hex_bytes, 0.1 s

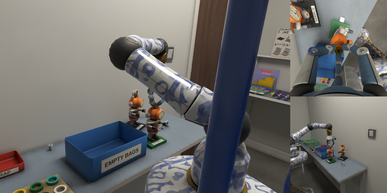R 65 300 937, 1 100 1, 53 0 -85, 19, tips 0 -17 146, 16 9 146, -16 9 146. Base. Camera 1305, 2 28 96, 100 -6 0

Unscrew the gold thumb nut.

7F58028007EA7FE550F8080080080080D7F980C800800800800800800
